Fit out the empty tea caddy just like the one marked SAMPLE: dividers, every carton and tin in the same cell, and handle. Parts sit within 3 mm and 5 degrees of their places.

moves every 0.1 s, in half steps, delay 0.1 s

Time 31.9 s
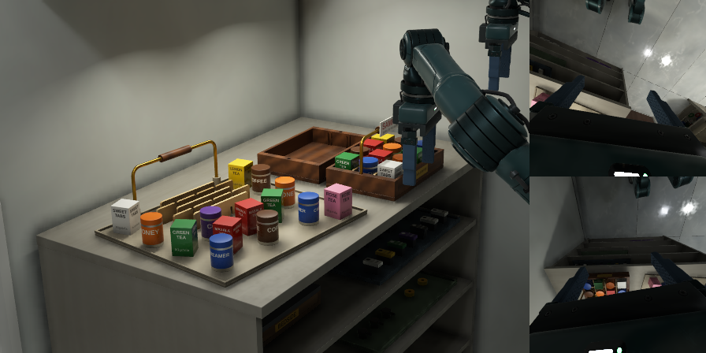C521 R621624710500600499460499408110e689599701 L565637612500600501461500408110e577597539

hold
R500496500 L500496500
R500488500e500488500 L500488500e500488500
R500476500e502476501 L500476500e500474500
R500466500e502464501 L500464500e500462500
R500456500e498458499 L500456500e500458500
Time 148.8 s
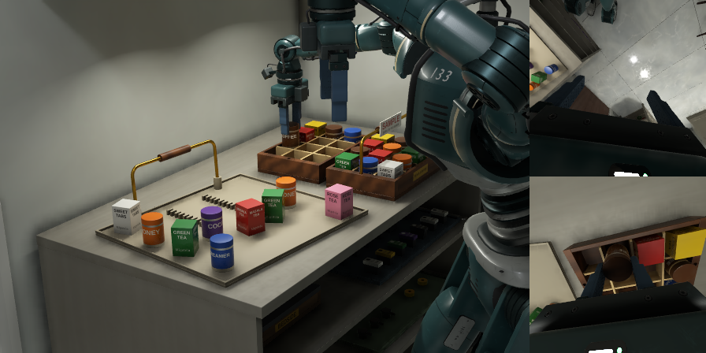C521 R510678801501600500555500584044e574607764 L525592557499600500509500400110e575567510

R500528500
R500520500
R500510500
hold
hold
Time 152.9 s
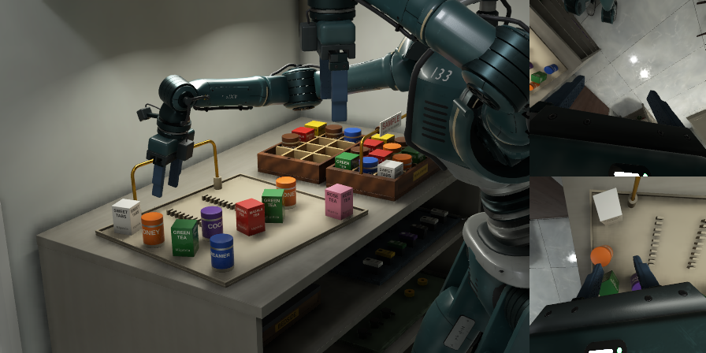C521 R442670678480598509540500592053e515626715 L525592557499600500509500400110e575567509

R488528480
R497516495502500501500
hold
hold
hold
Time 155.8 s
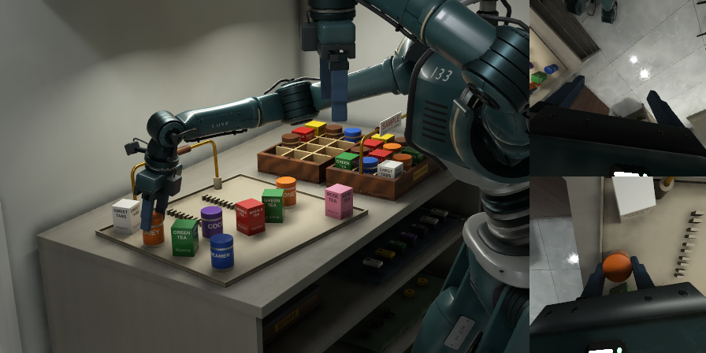C521 R437686672479597509540500592045e513630705 L525592557499600500509500400110e575567509

R500466500
R500454500
R501444498
R500434500
R510432513
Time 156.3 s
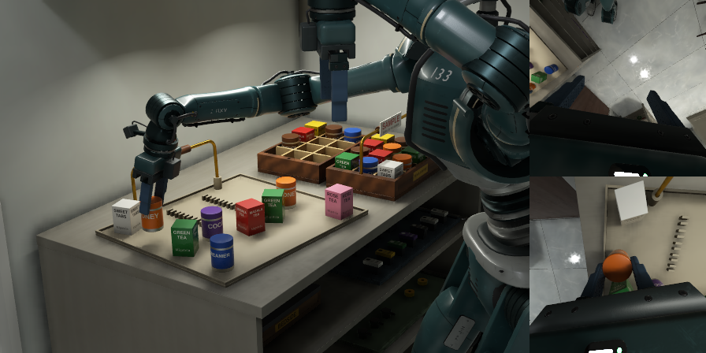C521 R437675672479597509540500592045e513627707 L525592557499600500509500400110e575567509

R526438537500502500500
R543456561500504500500
R556474580
R563490588500504500500
R566498590
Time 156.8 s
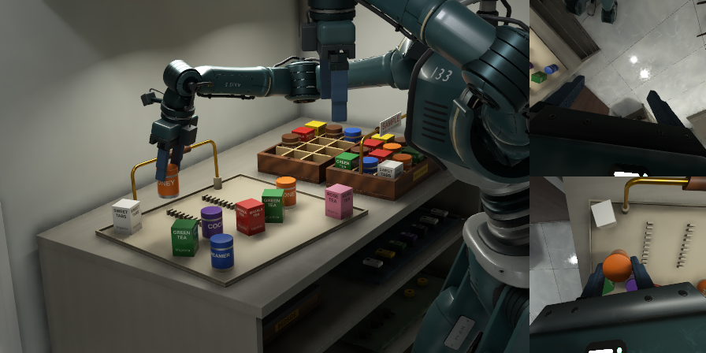C521 R446663686478597509541501591045e517623721 L525592557499600500509500400110e575567509

R566500590500504497500
R566500590
R564502589501504498500
R564502589
R564500592500504500500
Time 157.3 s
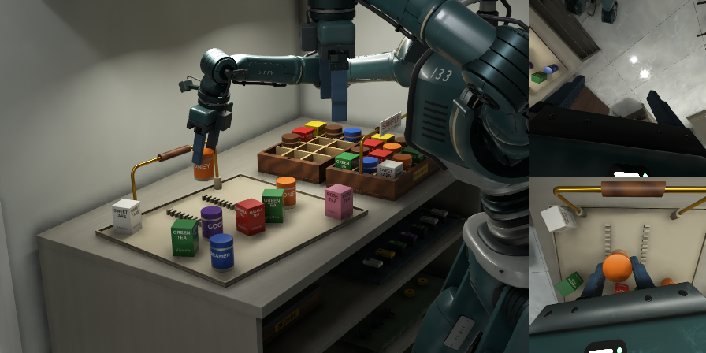C521 R463663710479597510544500590045e534623744 L525592557499600500509501400110e575567509

R564498592
R564500589500504500500
R564500589
R564500589500504497500
R564498589
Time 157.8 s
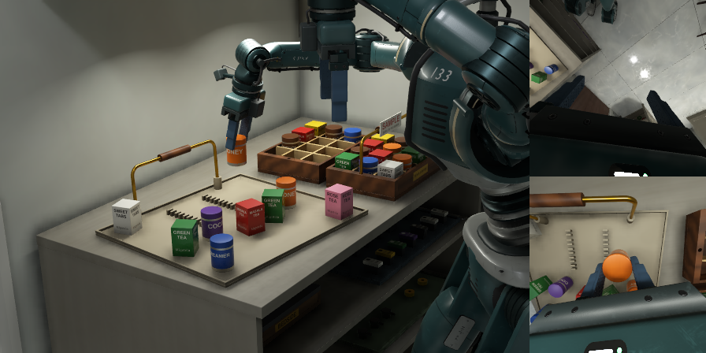C521 R480663734479597511547500588045e557616759 L525592557499600500509500400110e575567509

R564498589500504500500
R564498589
R564498589500504500500
R563500590
R564500592501504498500
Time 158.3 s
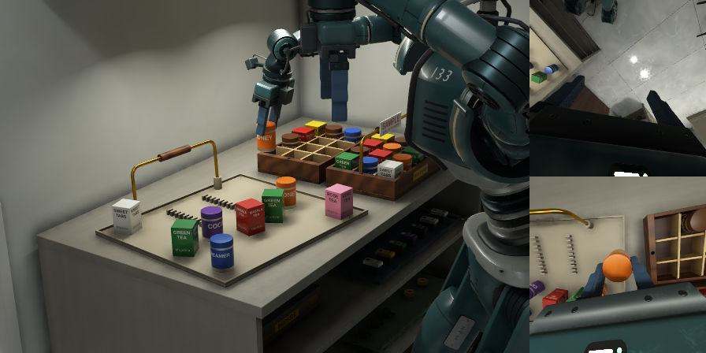C521 R497663758480597511550501587045e580602765 L525592557499600500509500400110e575567509

R566498590e560460493
R564498589500504500500e554466490
R564500589500504500500e550472489
R566500590e543476489
R564498589502504501500e536484491
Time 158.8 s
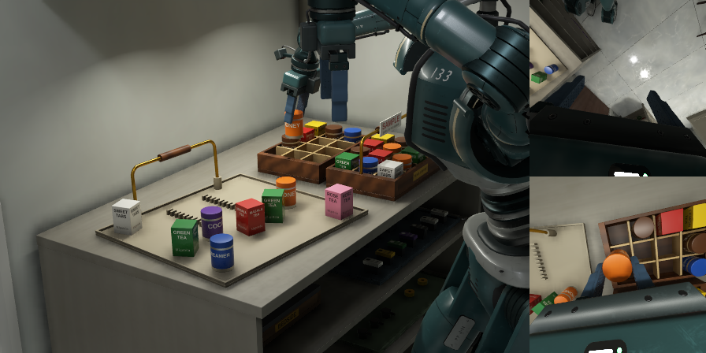C521 R513663782481597512552500585045e595591763 L525591557499600500509500400110e575567509

R564500589
R561502586501504498500
R553510574
R535518549
R520518526
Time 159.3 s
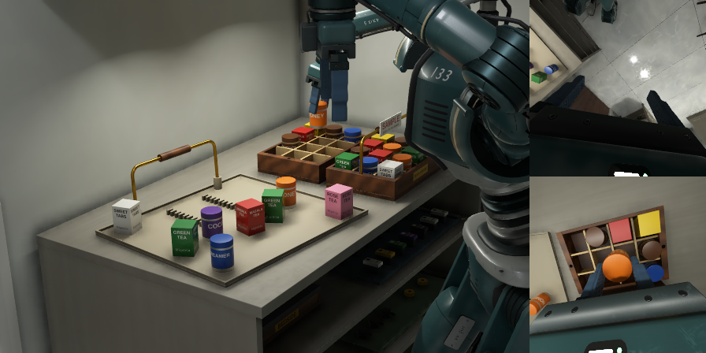C521 R528664803481597512555500584045e602589761 L525592557499600500509500400110e575567509

R508510509
hold
hold
R500500500
R500502500
R500510500499500502500
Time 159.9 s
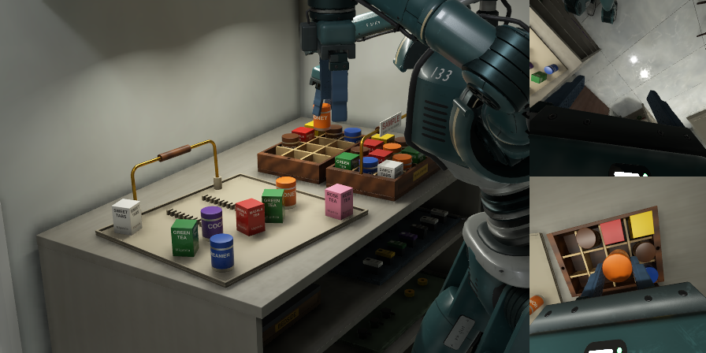C521 R530666806481597513555500584045e602589761 L525592557499600500509500400110e575567509

R500520500
R500532500497502500500
R500540500
R500548500500500500500
R500552500
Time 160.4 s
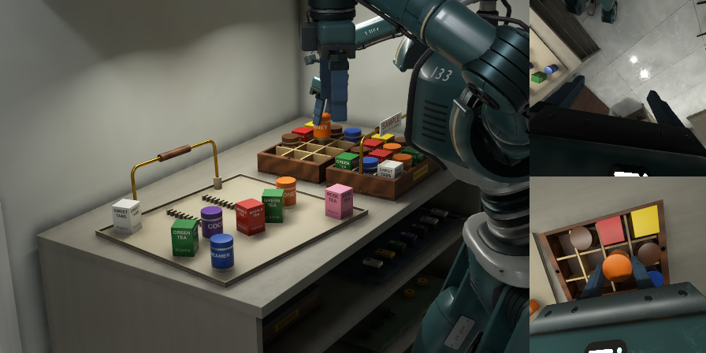C521 R530674806481597511556501583045e600591762 L525592557499600500509500400110e575567509

R500548500
R500538500
R500528500
R500520500
R500510500
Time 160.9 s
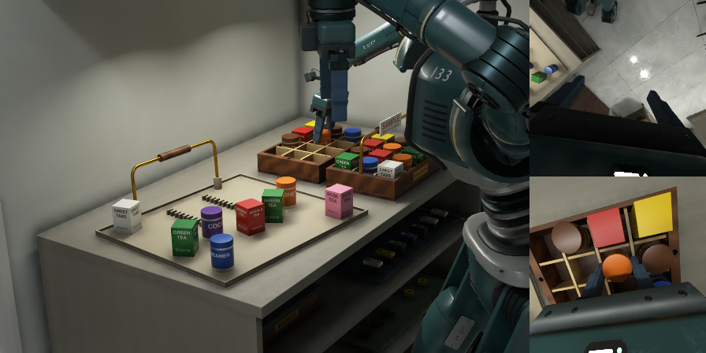C521 R530684806481597512555501583045e596594763 L525592557499600500509500400110e575567509

hold
hold
R500500500
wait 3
R500500500500500500510
R500500500500500500509
hold
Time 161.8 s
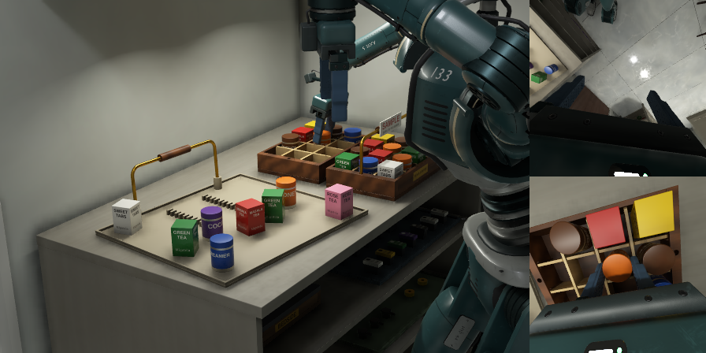C521 R530685806481597512555501583049e596594764 L525592557499600500509500400110e575567509

hold
hold
R500492500
R500480500
R500464500
R500452497
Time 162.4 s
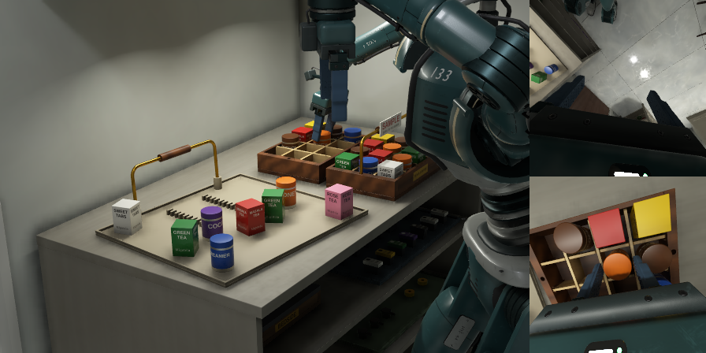C521 R530682806481597512555501583054e597593763 L525592557499600500509500400110e575567509

R489448478498498499500
R474448450498494496500
R460462426498492496500
R451480411498492496500
R447494404498492496500e483508504
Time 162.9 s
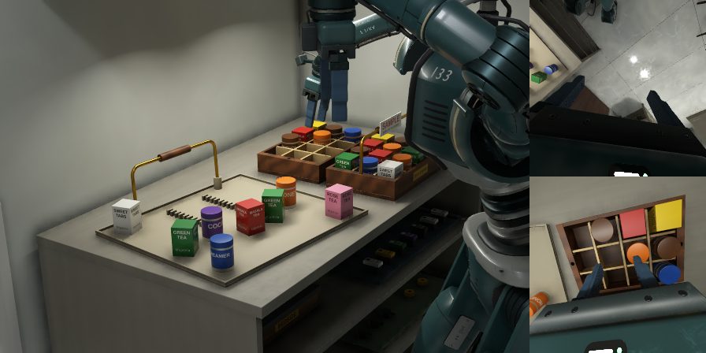C521 R524670794482598510552500586054e599589762 L525592557499600500509500400110e575567509

R448498403498490496500e475518508
R448500403498490496500
R446500402498492496500
R446502402498492496500
R448502403497492495500
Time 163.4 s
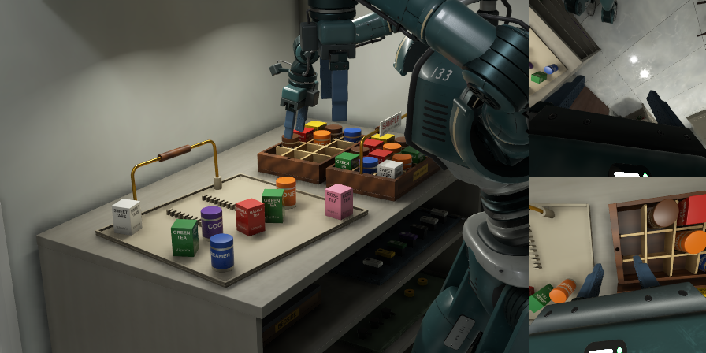C521 R510669768485599508545499589054e592592764 L525591557499600500509500400110e575567509

R448500403497492495500
R448500403498492496500
R448500403497490497500
R446500402497490497500
R448500403498492496500
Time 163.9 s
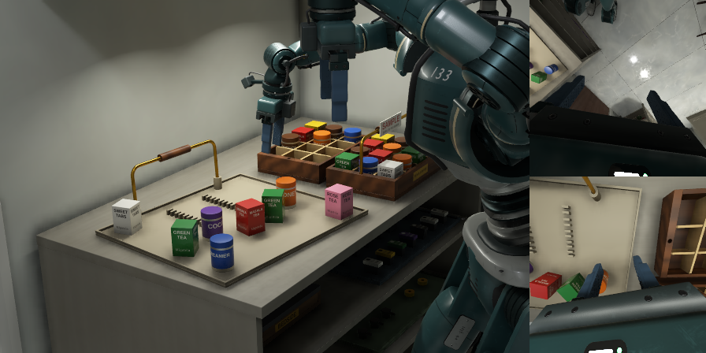C521 R497669742489599505537500593054e576605765 L525592557499600500509500400110e575567509

R448502403498492496500
R448500403498492496500e413550467
R448500403498492496500
R446500402498492496500
R448502403498492496500
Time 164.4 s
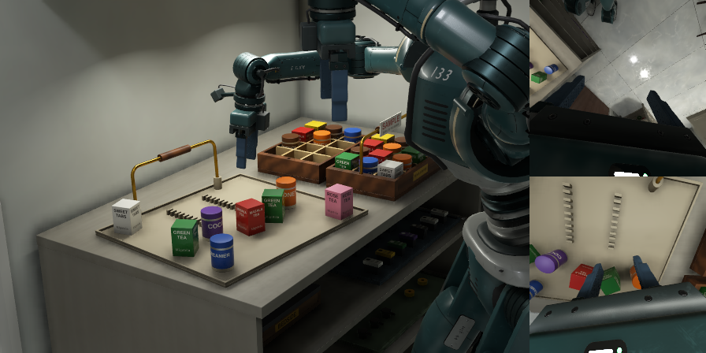C521 R483669716492600503530499595054e553619757 L525591557499600500509500400110e575567509

R449500401498490496500
R449500404498490496500
R449500404498492496500
R448500403498492496500
R449500401498492496500
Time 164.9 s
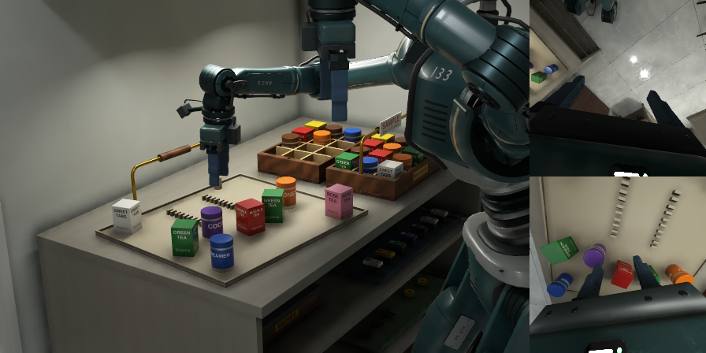C521 R470669690497600501523500597054e531627739 L525592557499600500509500400110e575567509

R448500403500492497500
R449504404498492499500
R451510408497490497500
R464522434
R479532462500496500500
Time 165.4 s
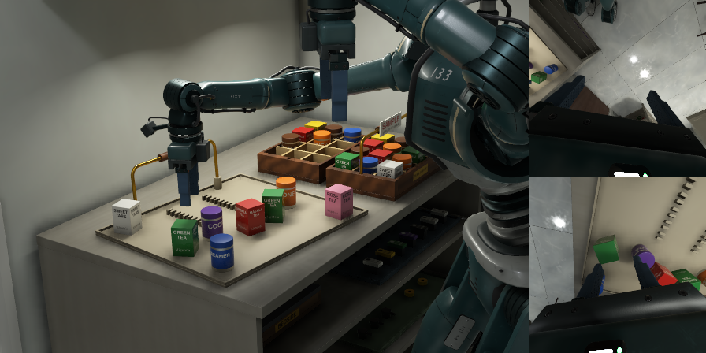C521 R457671665500600500515500599054e515626715 L525592557499600500509500400110e575567509

R491526485
hold
hold
R499500502
R499500502500500500508
R500508500
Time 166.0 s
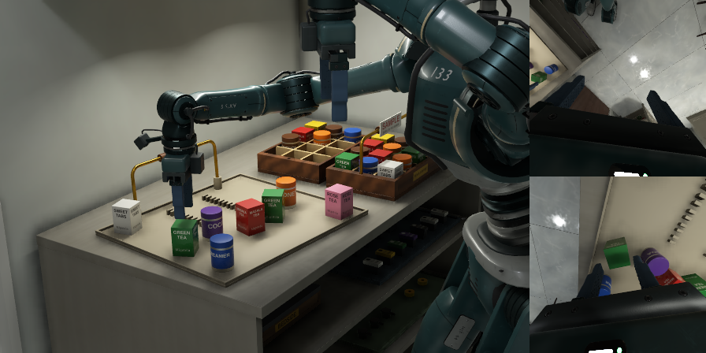C521 R455675662500600500514500599054e514627709 L525592557499600500509500400110e575567509

R501518498498500499500
R501524498
R500526500500500497500
R500528500
R501532498
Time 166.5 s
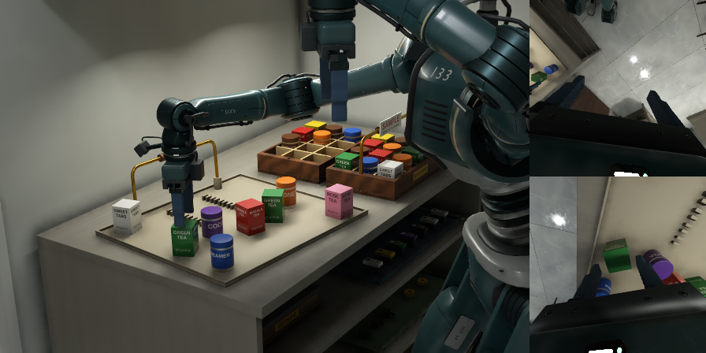C521 R455679662501600499514500599062e514629708 L525592557499600500509500400110e575567509

R501530498
R500526500
R500516500
hold
hold
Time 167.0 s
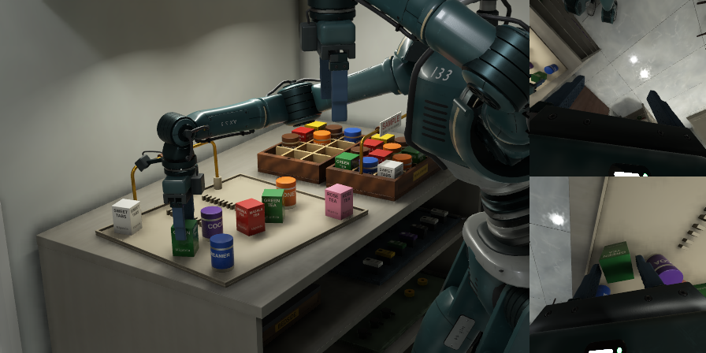C521 R455686662502600499514500599062e515632707 L525592557499600500509500400110e575567509

R500500500502500501460
R500500500500500500460
R500500500500500500460
R499500502500500500460
R500500500500500500490
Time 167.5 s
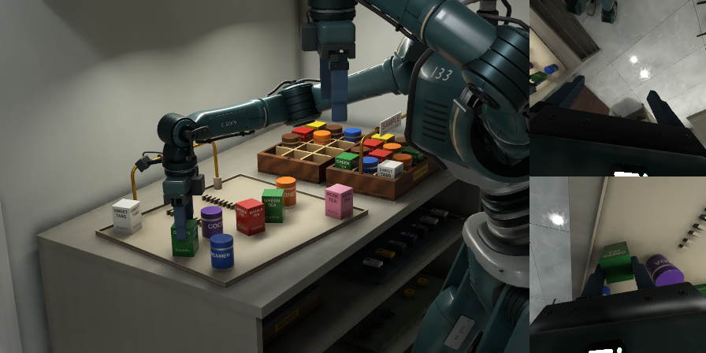C521 R455686661502600500514500599044e515632707 L525592557499600500509500400110e575567509

R500500500500500500490
R500498500500500500490
R500490500500500500490
R500478500
R500464500
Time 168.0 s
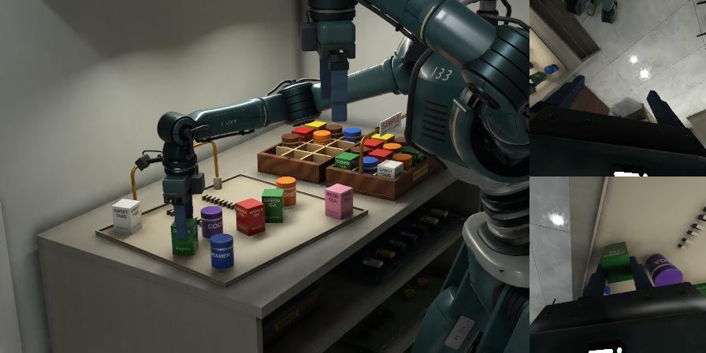C521 R455685661501600500514500599041e515632708 L525592557499600500509500400110e575567509

R500452500
R498440499
R500432500
R509432523500504500500
R521440553500508500500
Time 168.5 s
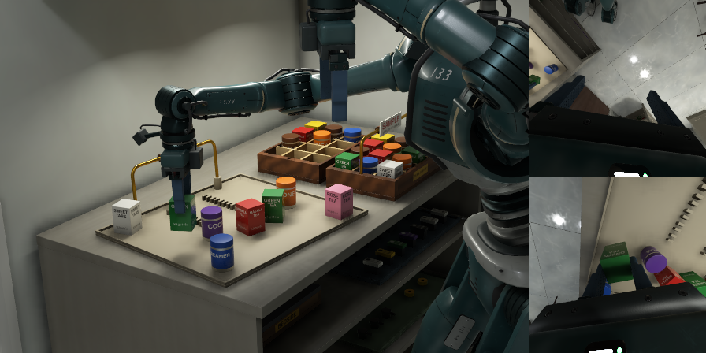C521 R456670662501600500514500599041e513626709 L525592557499600500509500400110e575567509

R531458582500510500500
R538478599498510499500
R542492607500510497500
R540498608501512498500
R540500608501512498500
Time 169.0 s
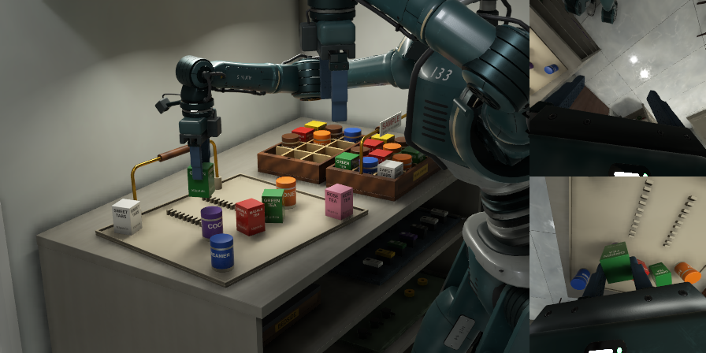C521 R464662686501600499523500597041e521624728 L525592557499600500509500400110e575567509

R540500608500510500500
R540500608500510500500
R542500607500510500500
R540500608501510498500
R540498608501510498500
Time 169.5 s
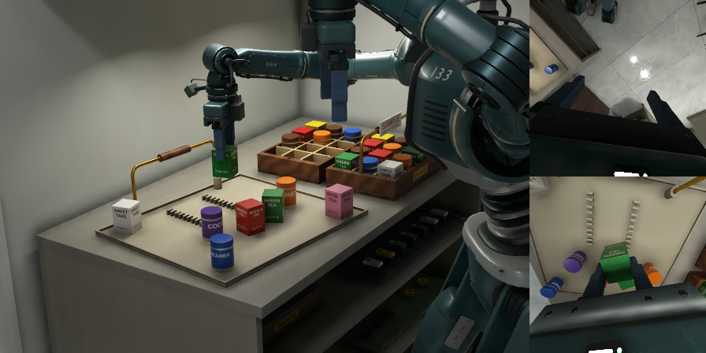C521 R475663715501600499532500595041e538621748 L525592557499600500509501400110e575567509

R540498608500512500500
R540500608500512500500
R540500608500510500500
R542500607502510501500
R542498607502512501500
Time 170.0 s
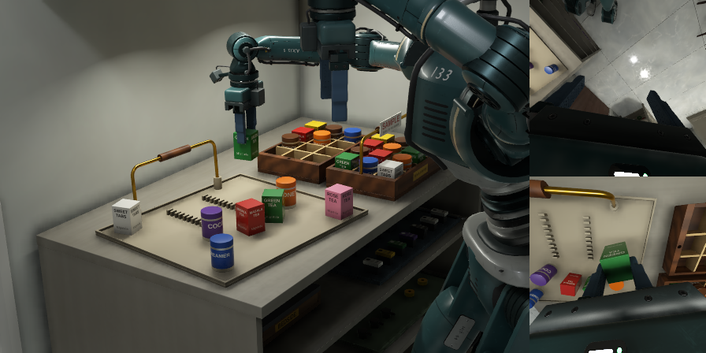C521 R485663743501600499541500591041e556615759 L525592557499600500509500400110e575567509

R540498608501512498500
R540498608500510500500
R540500608500510500500
R542502607502510501500
R540504603503510500500
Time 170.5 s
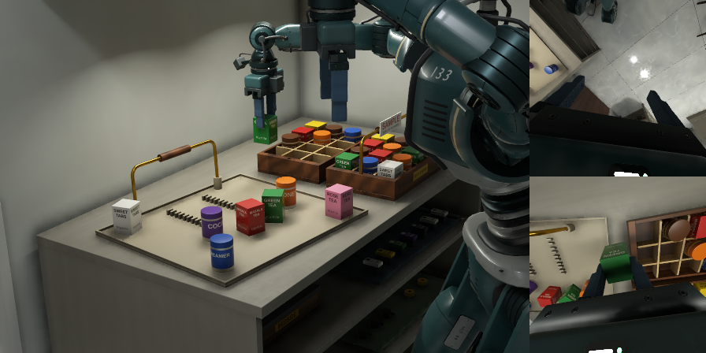C521 R496663772501600499551500586041e569608764 L525592557499600500509500400110e575567509

R531510582501508498500
R521520556500506500500
R511518527
hold
R500500500
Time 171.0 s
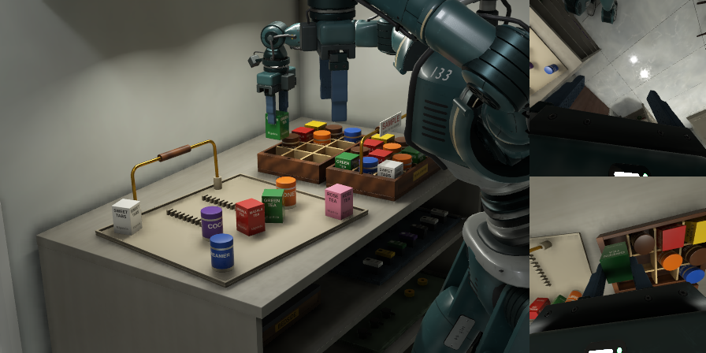C521 R502666788501600499555500583041e573607764 L525592557499600500509500400110e575567509

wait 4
R498500499
hold
hold
hold
R500510497
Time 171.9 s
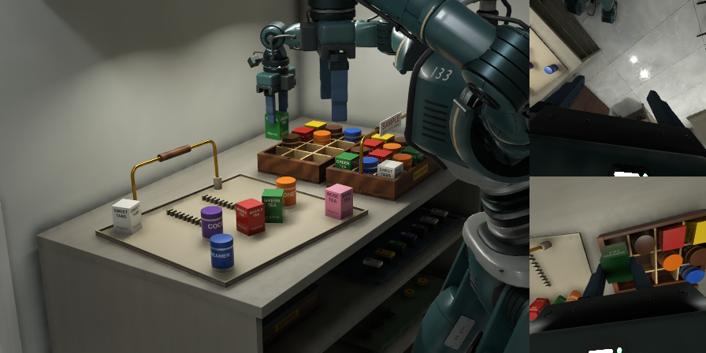C521 R501666788501600499555500583041e573607764 L525592557499600500509500400110e575567509

R500522497
R500534497500498497500
R500542500
R500550500500500500500
R500554500
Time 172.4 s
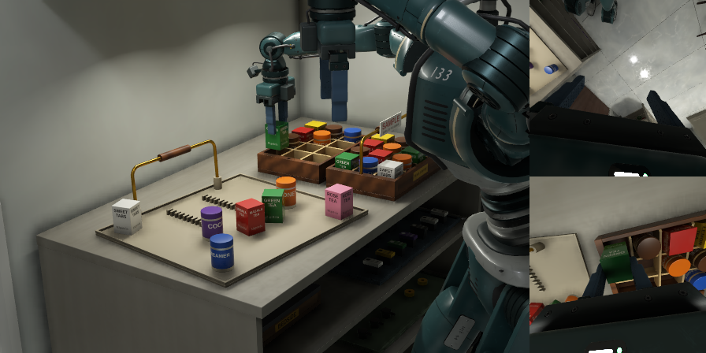C521 R501674787502600499554500584041e571608764 L525592557499600500509500400110e575567509

R500548500
R500538500
R500528500
R500520500
hold
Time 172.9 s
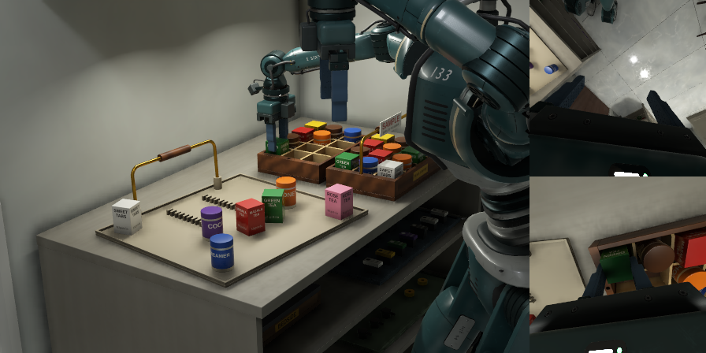C521 R501685787501600499555500584041e570611764 L525592557499600500509500400110e575567509

hold
R500500500
hold
R500500500500500500511
hold
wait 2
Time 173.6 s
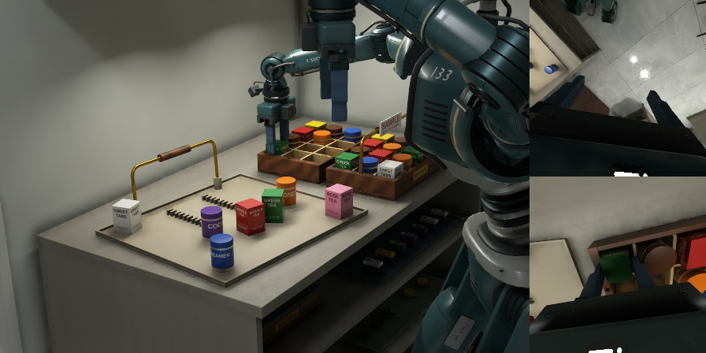C521 R501685787501600499555500584047e570611763 L525592557499600500509500400110e575567509

R500498500
R500488500
R500474500
R500460500
R498450496
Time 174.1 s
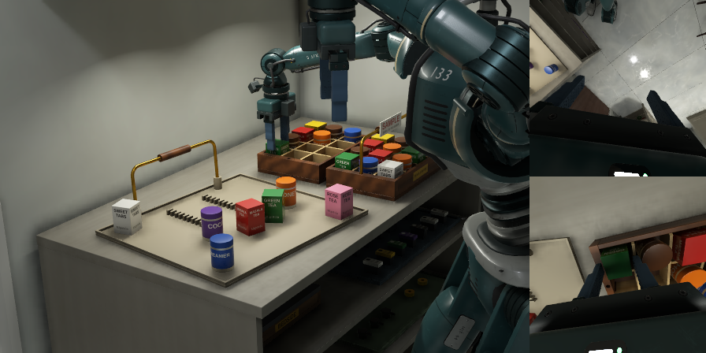C521 R502682787501600499555500584052e570610764 L525592557499600500509500400110e575567509

R493446471500498500500
R489450441
R485466415500496500500
R483482401
R480494395498496499500
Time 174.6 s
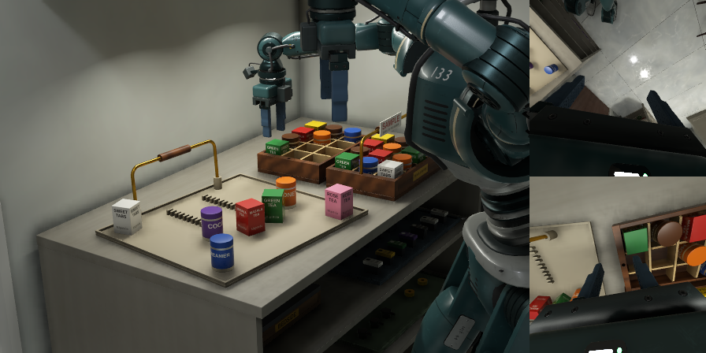C521 R499670774501600500553500585052e573607764 L525592557499600500509500400110e575567509

R480500393498496499500
R480502393500496500500
R480500393
R480500393499496502500
R481502394e455526486
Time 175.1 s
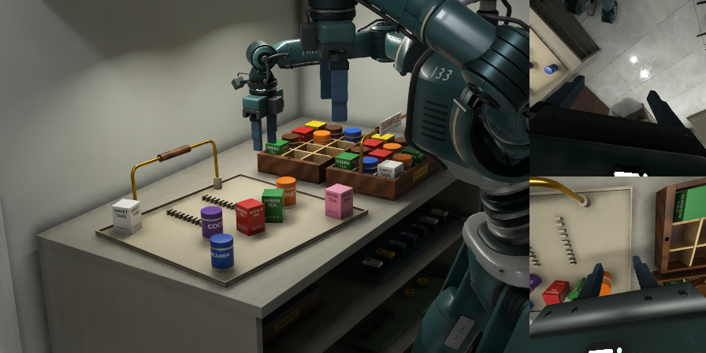C521 R494669745501600500550499586052e568611763 L525592557499600500509500400110e575567509

R480502395498496499500e450528482
R478500394498496499500e445528478
R480502393500496500500
R480502393500496500500
R481500394
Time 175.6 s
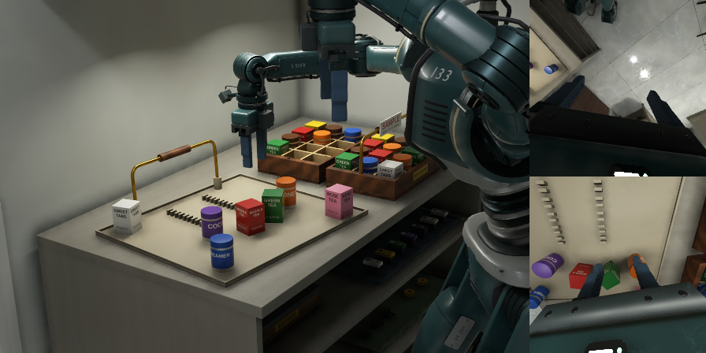C521 R489670717501600500547499588052e554618758 L525592557499600500509500400110e575567509

R481500394498496499500
R481500394
R480502393500496500500
R480500393
R481500394499496502500
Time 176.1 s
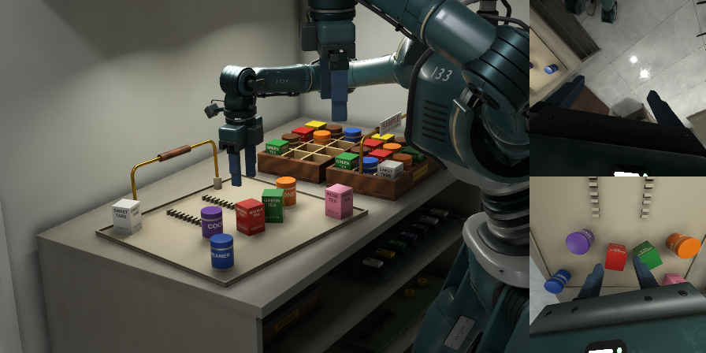C521 R484670689501600500544499590052e536626745 L525591557499600500509500400110e575567509

R481500394499496502500
R481500394500496500500
R480500393500496500500e444492420
R480502393e448480421
R481506397499496502500
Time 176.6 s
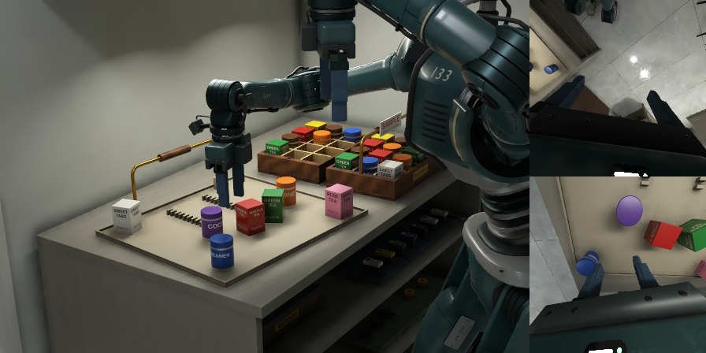C521 R479670660501600500541499591052e521629724 L525592557499600500509500400110e575567509

R484514406
R488526433
R492530462
R497522487
R500508497
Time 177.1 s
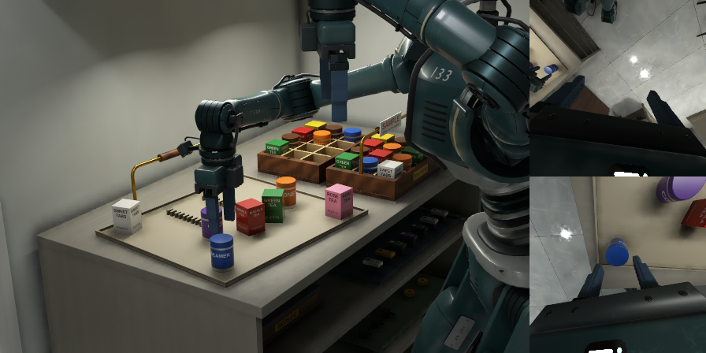C521 R476675642501600500540500592052e514629707 L525592557499600500509500400110e575567509

R500500500500498500500
R500500500
hold
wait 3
R502500501
hold
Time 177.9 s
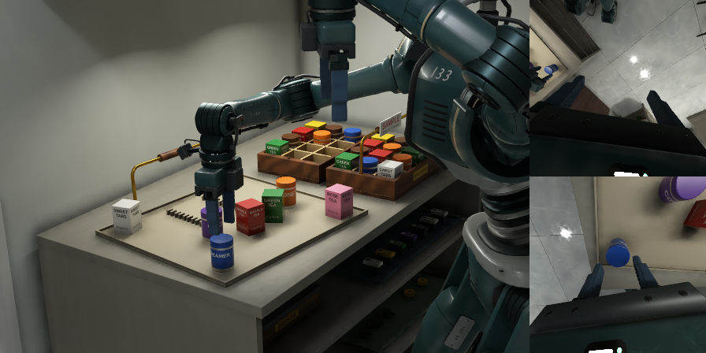C521 R476675642501600500539500592052e514629707 L525592557499600500509500400110e575567509

hold
hold
R499512502500500500510
R496526502
R496534502499502502500
R497534500
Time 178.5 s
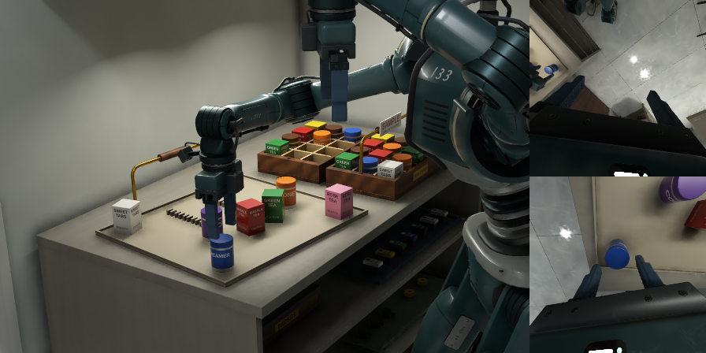C521 R476678643501600500539500592062e514631707 L525592557499600500509500400110e575567509

R499534502
R500530500
R501520498
hold
R500500500
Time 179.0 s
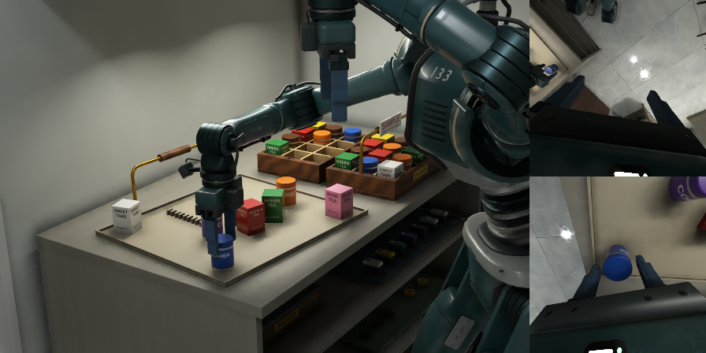C521 R476686643500600499540500592062e515634707 L525592557499600500509500400110e575567509

hold
R500498500500500500460
R500500500500500500460
R500500500500500500460
R500500500500500500460
R500500500500500500490
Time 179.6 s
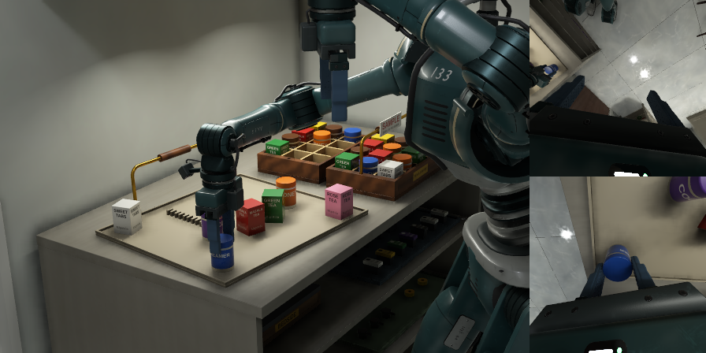C521 R476686643500600499540501592045e515634707 L525592557499600500509500400110e575567509

R500500500500500500490
R500498500500500500490
R500488500
R500476500
R500460500
R500448500
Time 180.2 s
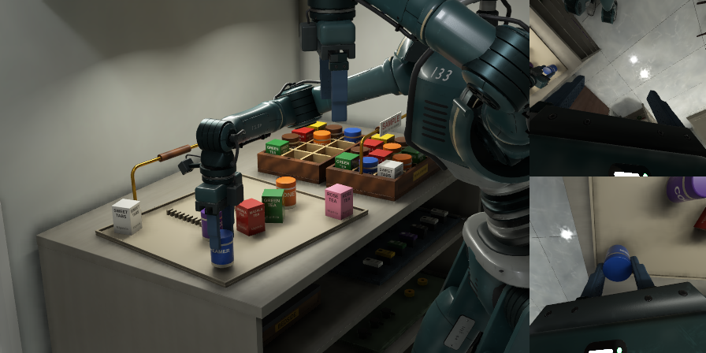C521 R476682643500600499540501592045e515633707 L525592557499600500509500400110e575567509

R500436500
R502432504
R507436529
R516446560501502498500e508460556
R524464587501504498500e525464586
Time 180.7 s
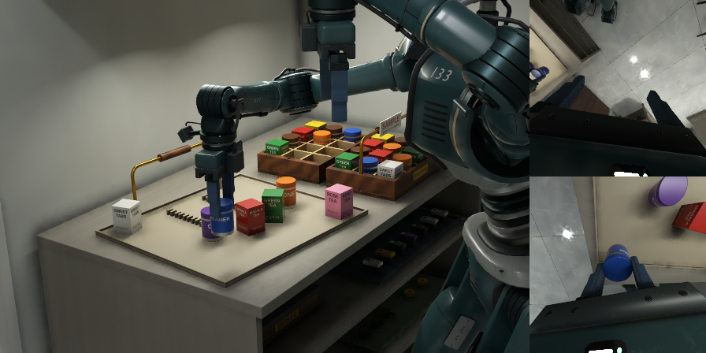C521 R477666647500600500540500592045e514626710 L525592557499600500509500400110e575567509

R528480601500504500500
R532492606498504499500
R530498608500504497500
R530500608501504498500
R530500608
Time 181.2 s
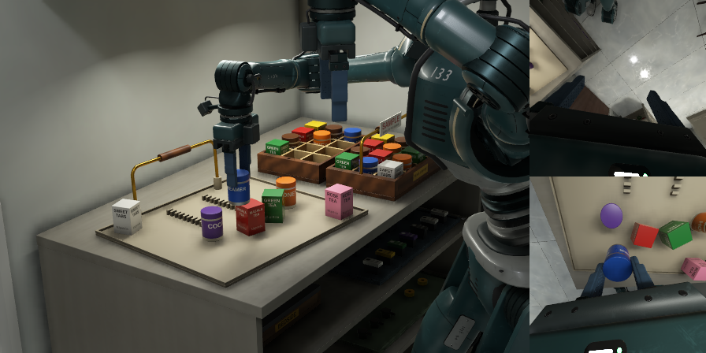C521 R484662674501600499543500590045e524621733 L525592557499600500509500400110e575567509

R532500609500504500500
R531500611501504498500
R530498608501504498500
R529498607500504500500
R530500608500504500500
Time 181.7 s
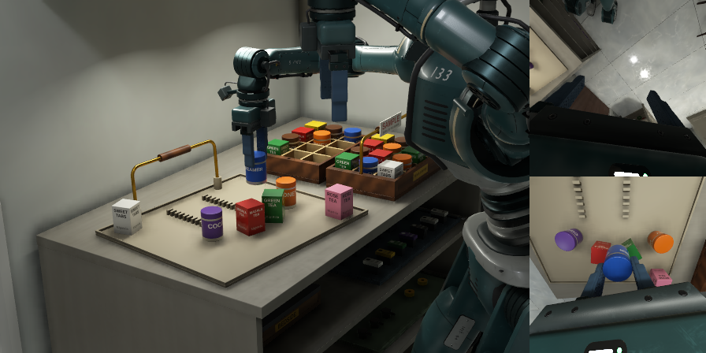C521 R492662703501600499546500589045e544617753 L525592557499600500509500400110e575567509

R532500609501504498500
R530498608503504500500
R530498608502504501500
R530498608500504500500
R530498608500504500500
